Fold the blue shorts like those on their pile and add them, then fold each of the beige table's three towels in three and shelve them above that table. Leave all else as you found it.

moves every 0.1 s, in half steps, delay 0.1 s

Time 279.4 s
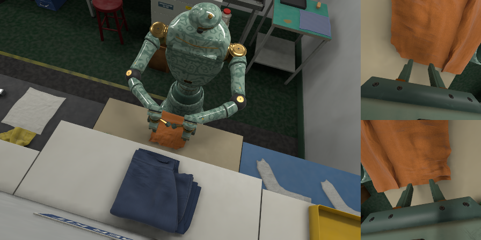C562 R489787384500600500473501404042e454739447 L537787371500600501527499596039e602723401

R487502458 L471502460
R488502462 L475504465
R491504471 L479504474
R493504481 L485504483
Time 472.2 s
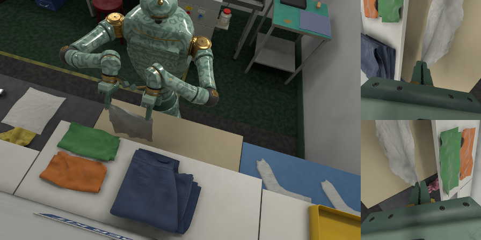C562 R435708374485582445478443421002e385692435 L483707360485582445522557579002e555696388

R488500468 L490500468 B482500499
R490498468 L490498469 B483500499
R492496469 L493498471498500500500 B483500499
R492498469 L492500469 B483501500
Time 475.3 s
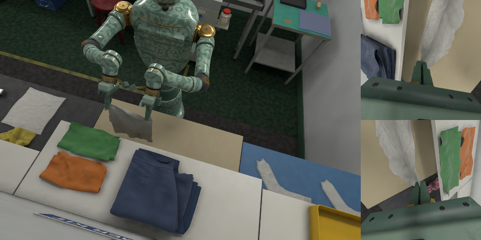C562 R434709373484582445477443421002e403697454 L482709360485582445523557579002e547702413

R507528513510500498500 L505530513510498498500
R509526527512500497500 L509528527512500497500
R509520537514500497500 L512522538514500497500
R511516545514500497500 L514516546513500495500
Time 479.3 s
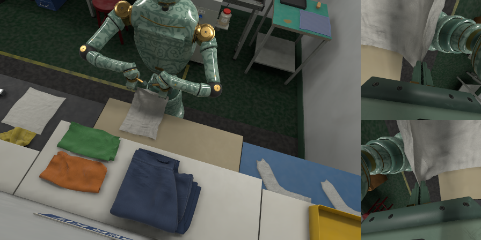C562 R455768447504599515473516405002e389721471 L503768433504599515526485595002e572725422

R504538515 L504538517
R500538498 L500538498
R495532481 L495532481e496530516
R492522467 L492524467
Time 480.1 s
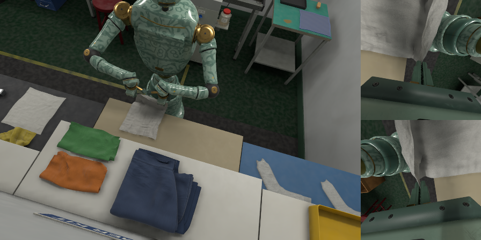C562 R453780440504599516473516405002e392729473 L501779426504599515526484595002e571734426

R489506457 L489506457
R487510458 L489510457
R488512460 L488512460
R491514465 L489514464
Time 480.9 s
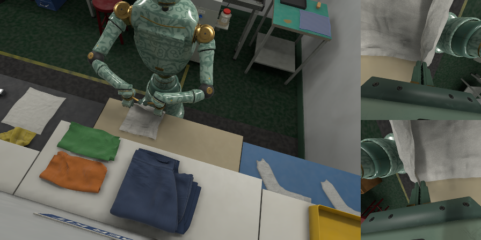C562 R449784424504599516473516405002e398731469 L497784411504599515526484595002e563736426

hold
hold
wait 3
R500502498 L500502498
R499504496502500500500 L499504494502500500500
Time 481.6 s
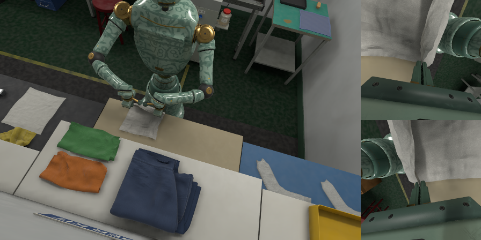C562 R449785424504599515473516405002e399731469 L497784410504599515526484595002e562736426

R498508492504500499500 L496508493504500499500
R498512490503500497500 L496510491504500499500
R497514488505500497500 L495514489506500499500
R497514488506500499500 L497514488506500499500
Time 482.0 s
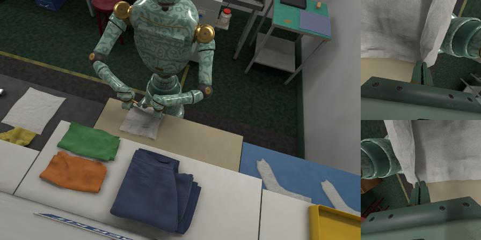C562 R448787422505598518474518405002e400732469 L496786409505598517526482595002e560737426

R497516488504500499500 L497516488506500499500
R498516490504500499500 L497516488504500499500
R498516492506500499500 L498516492504500499500
R498514492 L499512494504500499500
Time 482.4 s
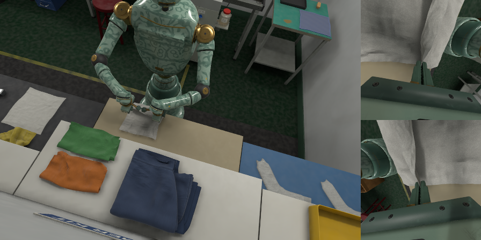C562 R448790420506597522474522406002e403733467 L495790406506597522526477594002e557737427

R499510494504500499500 L499510496504500499500
R500506498 L499506496
hold
hold
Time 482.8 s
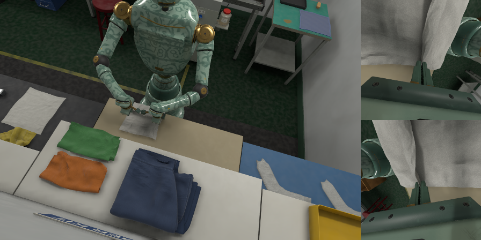C562 R448793418507597525474526407002e406733466 L495792405507597524526475593002e555738427

hold
hold
R499500496500500500510 L500500498502500500510
R496500491500500500520 L498500492502500500519
R495498487 L495498489
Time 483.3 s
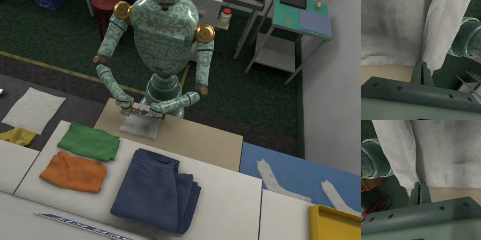C562 R447793418507597524474525407012e406733466 L495792405507597525526474593013e554738427

R496496485498500500506 L494498485499502502506
R496494483 L495496481497500503500
R495494481496500501504 L495494481494500501504
R495494481494500501500 L496494483494500501500
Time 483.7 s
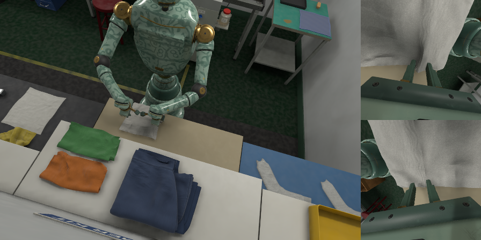C562 R446792415507597524474525407028e408732464 L494792401506597524526475593027e552737426

R496494485494500501500 L496494485494500501500
R497494488 L497494486
R498494490496500501503 L496494491498500500504
R497492488494500501500 L495492489496500501500
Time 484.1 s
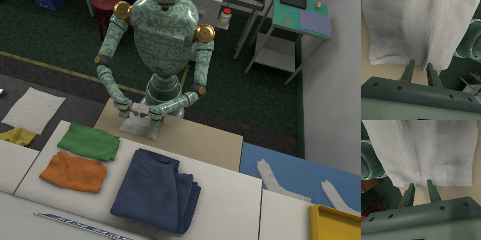C562 R445791411506598521474522406032e409731463 L493791398505598521527478594031e551736426

R494486485494500501500 L496486485492500502500
R490480476491500504500 L495480474490500502500
R488478468489500505505 L493478467488500503504
R487482464486500503500 L490482461485500504500
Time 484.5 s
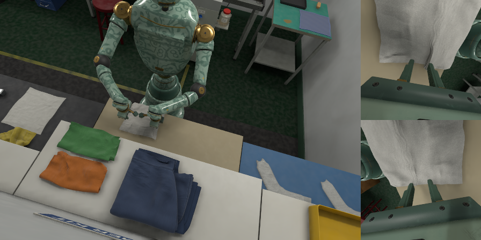C562 R444789407504599516473516405035e408730462 L492788394504599516527483595035e550734425

R483486459485500504500 L489488457485500504500
R483492457486500503500 L489494455486500503500
R483498459488500503500 L489498455488500503500
R484504461490500502500 L490502459491500504500
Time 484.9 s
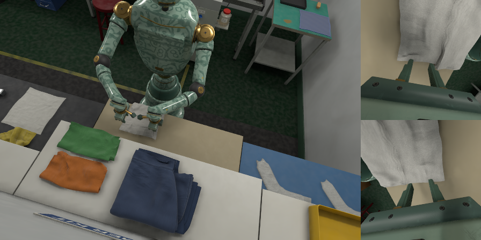C562 R441786398502600506473507404040e410728461 L490786385502600507527493596039e548732424

R485506467492500502500 L491504465493500504500
R489504474494500501500 L493504473494500501500
R491504482 L495504481
R496502491 L496502491
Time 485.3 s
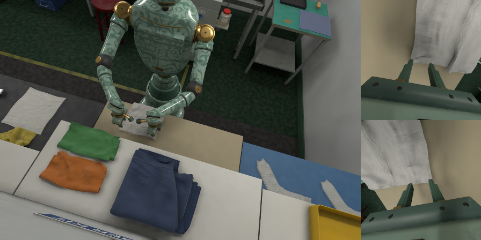C562 R437787391500600501473501404040e413726458 L488787377500600502527498596039e543730423

R500500498498500500500 L500500498498500500500
hold
hold
R500504500 L500504498
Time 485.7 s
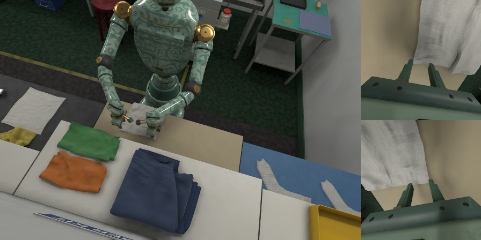C562 R437787390500600500473500404040e414726458 L488787376500600501527500596039e542730423

R499508496 L499508496
R499514494 L497512495
R499516494 L499516494498500500500
R499520496 L499520494
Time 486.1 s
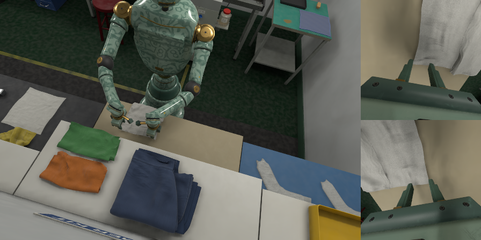C562 R437789389500600500473500404040e415726458 L487789375500600501527499596039e541730423

R499522496 L499522496
R500522498 L497520497
R501518498 L498518499
R501514498 L500512498
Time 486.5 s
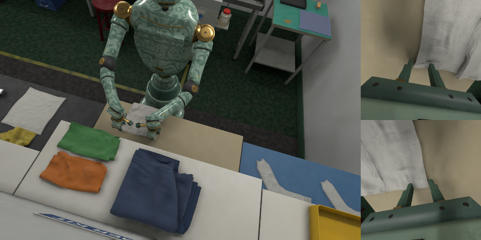C562 R436794388500600500473500404040e418727457 L487794374500600500527500596039e539730424

R500508500 L500508500
R500504500 L500504500
hold
hold
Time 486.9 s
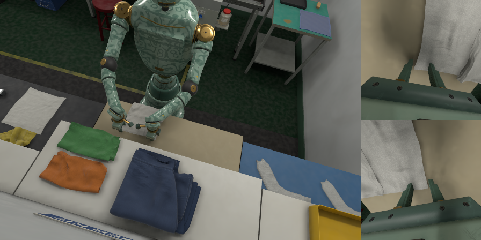C562 R436796388500600500473500404040e420728457 L487796374500600500527500596039e537730425

hold
R500498502
hold
R500502502 L500502502
L500504502
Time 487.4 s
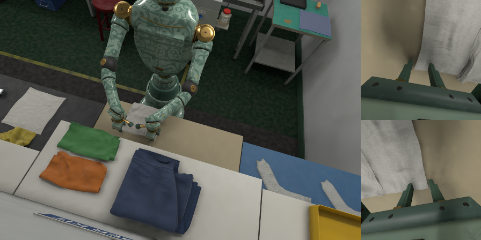C562 R436796388500600500473500404040e420728457 L487796374500600500527500596039e537730425

R500504500 L500504500
R500504500 L500504500
R500504502
R500504502 L500504502
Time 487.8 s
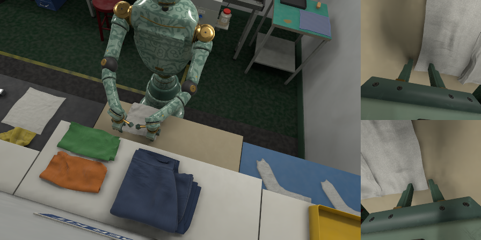C562 R436798388500600500473500404040e420728457 L487797374500600500527500596039e537730425

R500504502
R500506502 L500504502
L500506502500500500503
hold
